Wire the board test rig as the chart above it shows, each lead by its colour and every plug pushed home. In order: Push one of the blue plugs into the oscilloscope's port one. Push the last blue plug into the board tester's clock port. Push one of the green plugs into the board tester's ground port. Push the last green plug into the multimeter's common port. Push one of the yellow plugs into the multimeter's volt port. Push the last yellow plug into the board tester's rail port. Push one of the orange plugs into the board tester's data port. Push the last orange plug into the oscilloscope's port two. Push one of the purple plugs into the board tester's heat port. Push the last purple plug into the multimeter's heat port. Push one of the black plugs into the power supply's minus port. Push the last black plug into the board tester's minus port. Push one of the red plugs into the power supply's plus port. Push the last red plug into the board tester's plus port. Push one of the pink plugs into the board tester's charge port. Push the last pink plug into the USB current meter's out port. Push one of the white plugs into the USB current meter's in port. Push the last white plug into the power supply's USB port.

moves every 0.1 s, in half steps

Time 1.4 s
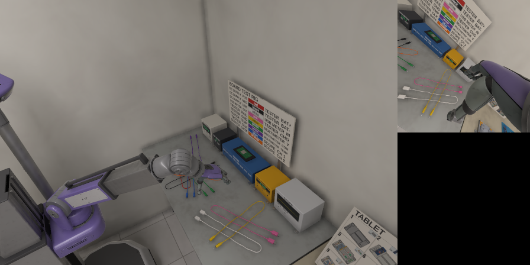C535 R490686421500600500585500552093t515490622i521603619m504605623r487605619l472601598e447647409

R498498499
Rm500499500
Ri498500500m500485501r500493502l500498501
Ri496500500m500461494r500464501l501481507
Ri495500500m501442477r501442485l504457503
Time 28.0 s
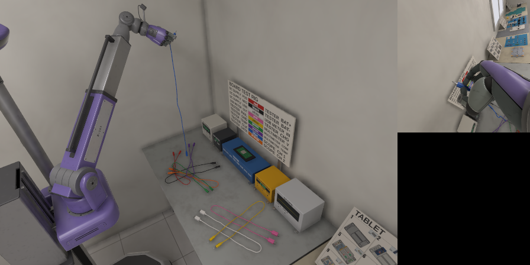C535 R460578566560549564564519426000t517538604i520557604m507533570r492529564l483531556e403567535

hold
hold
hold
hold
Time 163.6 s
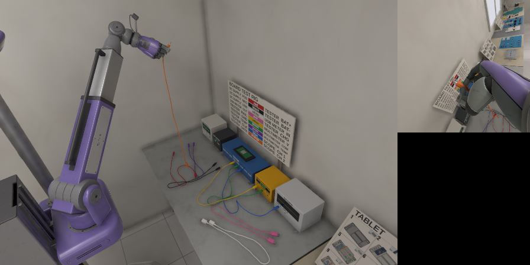C535 R454583538558550564564521426000t519538605i519556603m507533570r492529564l483531556e400572507

hold
hold
hold
hold
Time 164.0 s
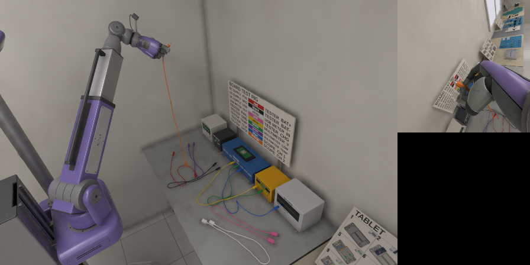C535 R454583538558550564564521426000t519538605i519556603m507533570r492529564l483531556e400572507

hold
Rt502521481i504483489
hold
hold
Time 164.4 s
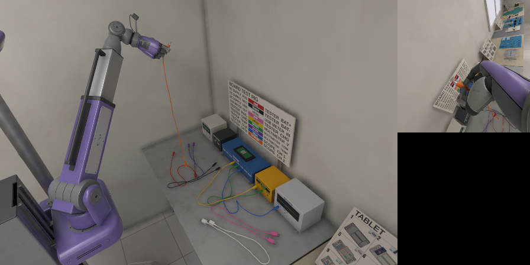C535 R454583538558550564564521426000t518538605i519556604m507533570r492529564l483531556e400572507

hold
hold
hold
hold
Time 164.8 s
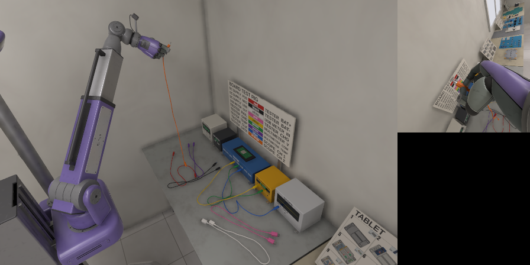C535 R454583538558550564564521426000t518538605i519557604m507533570r492529564l483531556e400572507

hold
hold
hold
hold
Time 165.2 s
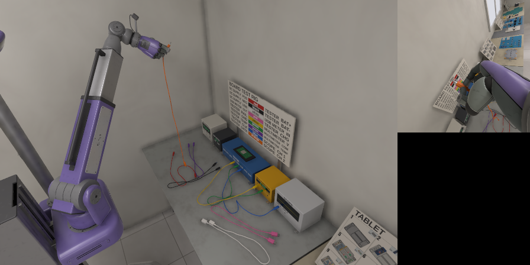C535 R454583538558550564564521426000t518538605i519557604m507533570r492529564l483531556e400572507

hold
hold
hold
hold
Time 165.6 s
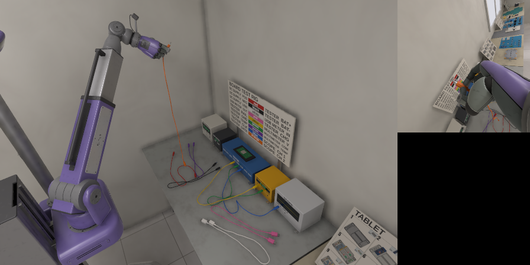C535 R454583538558550564564521426000t518538605i519557604m507533570r492529564l483531556e400572507

R483506507500498504500
R463516522501498507500
R442526539502496510500
R428532548501496512500
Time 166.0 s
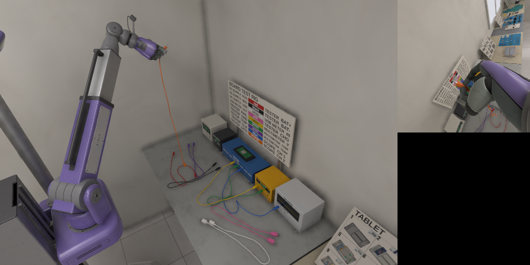C535 R448586542555552565564523427000t518538605i519557604m507533570r492529564l483531556e396573510

R415540557500496513500
R405544563499496515500
R401546568499494515500
R402550566499494515500
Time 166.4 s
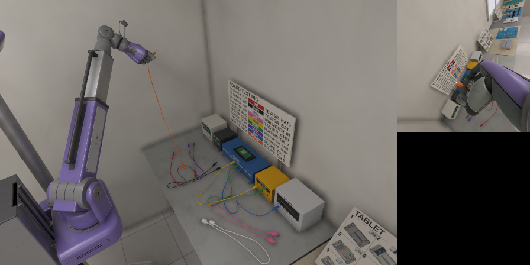C535 R430595554549557566564529429000t518538605i519557604m507533570r492529564l483531556e383576520

R409562561497494516500
R425578551493496514500
R466594526489498510500
R512600499486500507500
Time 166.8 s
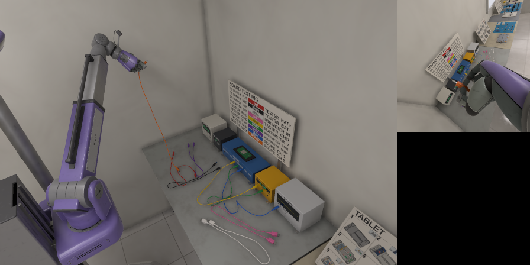C535 R416610565542563565563531429000t518538605i519557604m507533570r492529564l483531556e374585529

R553598472485500504500
R574594458484500501500
R583592451485502499500
R585592452485502499500
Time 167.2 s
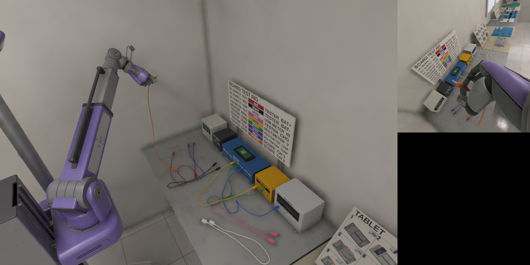C535 R428629558542570558562524426000t518538605i519557604m507533570r492529564l483531556e384601526

R585590452485502499500
R583588451485502499500
R583590451486502502500t501521480
R583590451487502505500
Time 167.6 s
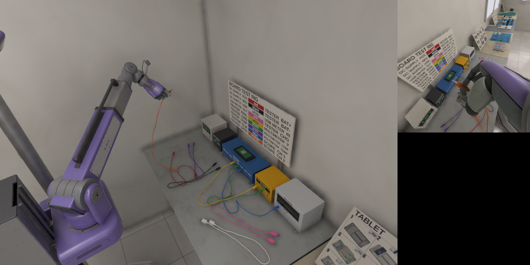C535 R444648549543575551562517423000t518538605i519557604m507533570r492529564l483531556e397617521

R583592451489502508500
R583592451491502509500
R582594453493504510500
R582594453495504511500
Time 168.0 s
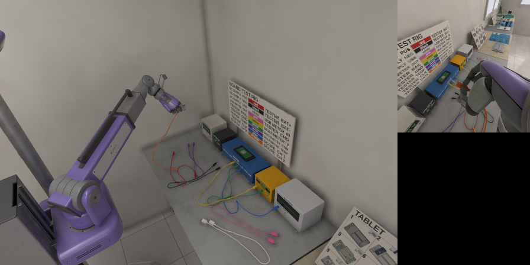C535 R460666540539580545560515421000t518538605i519557604m507533570r492529564l483531556e412631515

R581594452496504513500
R583592451496502513500
R583592451494502513500
R582592453497502512500
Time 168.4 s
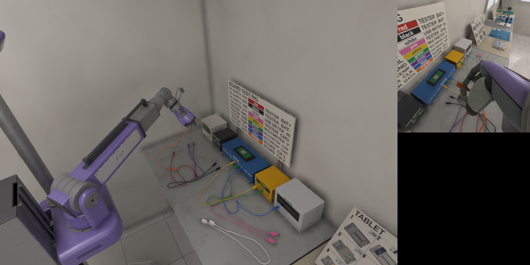C535 R476685531532585542557518420000t518538605i519557604m507533570r492529564l483531556e429644509

R582594453496504513500
R582592453498504514500
R582592453498504514500
R581594450498504513500
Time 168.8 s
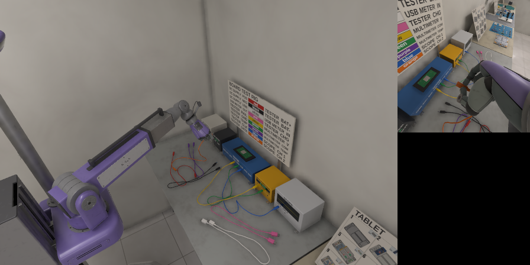C535 R492704522525588540553522418000t518538605i519557604m507533570r492529564l483531556e446657504

R581594450498504513500
R581594452499504515500
R575598458498502514500
R566606463497502512500
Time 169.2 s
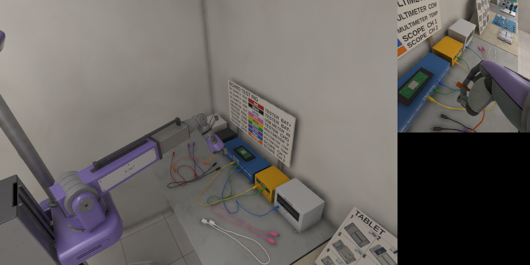C535 R508724513517591538549526417000t518538605i519557604m507533570r492529564l483531556e464671498

R553612468495502511500
R547618471494500508500
R541618475496500505500
R539618479498500504500
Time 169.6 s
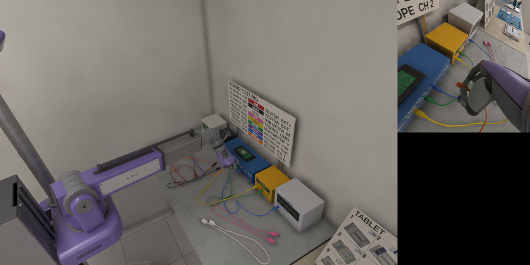C535 R517747508512593535547526416000t518538605i519557604m507533570r492529564l483531556e476690496

R537604487
R534586499
R526564506
R519546507
